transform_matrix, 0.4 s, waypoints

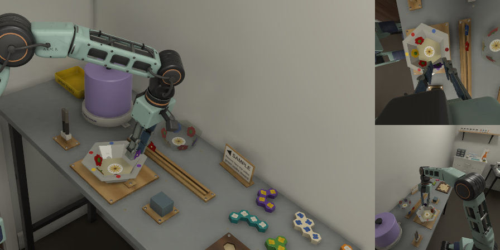R 427 -260 894, -6 24 -97, 99 -7 -8, 32. Base. Camera -395 -852 1724, 71 39 -59, 54 -83 11
matrix: 0.087 0.994 -0.064 0.427 0.968 -0.070 0.240 -0.260 0.234 -0.083 -0.969 0.894; gripper: 0.032
base: 0.000 0.000 0.000

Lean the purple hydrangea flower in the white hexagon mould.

matrix: -0.274 0.958 -0.084 0.409 0.913 0.286 0.291 -0.254 0.303 0.003 -0.953 0.885; gripper: 0.031
